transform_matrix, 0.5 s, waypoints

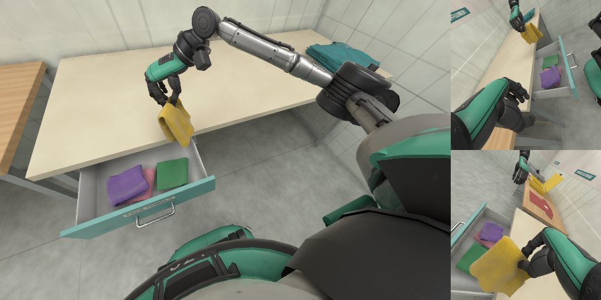R 519 -24 971, 3 13 -99, 22 97 14, 6, tips 15 30 125, 22 51 126, 9 51 127, -13 49 122, -28 49 109. L 418 480 951, 3 -10 -99, -46 88 -10, 35, tips 15 -22 124, 21 -72 125, 4 -72 125, -12 -72 122, -28 -75 109. Base. Head -23 49. Camera 131 -30 1267, 50 -26 -83, -39 -92 6
right matrix: -0.975 0.218 0.031 0.519 0.221 0.966 0.133 -0.024 -0.001 0.136 -0.991 0.971; gripper: 0.006; thumb: 0.015 0.030 0.125; index: 0.022 0.051 0.126; middle: 0.009 0.051 0.127; ring: -0.013 0.049 0.122; little: -0.028 0.049 0.109
left matrix: -0.889 -0.457 0.034 0.418 -0.458 0.883 -0.099 0.480 0.015 -0.103 -0.995 0.951; gripper: 0.035; thumb: 0.015 -0.022 0.124; index: 0.021 -0.072 0.125; middle: 0.004 -0.072 0.125; ring: -0.012 -0.072 0.122; little: -0.028 -0.075 0.109
base: 0.000 0.000 0.000
head: -0.400 0.849

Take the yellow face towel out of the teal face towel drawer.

right matrix: -0.942 0.286 0.178 0.661 0.337 0.804 0.491 -0.075 -0.003 0.522 -0.853 0.950; gripper: 0.000; thumb: 0.020 0.071 0.106; index: 0.019 0.029 0.115; middle: 0.005 0.038 0.119; ring: -0.012 0.047 0.122; little: -0.028 0.050 0.109
left matrix: -0.889 -0.457 0.034 0.418 -0.458 0.883 -0.098 0.479 0.015 -0.103 -0.995 0.951; middle: 0.004 -0.073 0.125; ring: -0.012 -0.072 0.121; little: -0.027 -0.075 0.109
